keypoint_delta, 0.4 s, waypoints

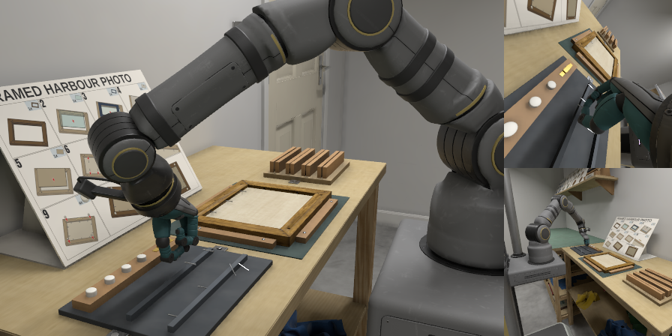R -106 315 640, 0 100 0, 49 0 87, 0, tips 15 32 91, 16 43 91, 6 37 54. Base. Camera 352, 0 27 96, 100 0 0

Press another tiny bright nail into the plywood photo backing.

R474492569510501498492501503t501504498i500497498m500500500 B500500500
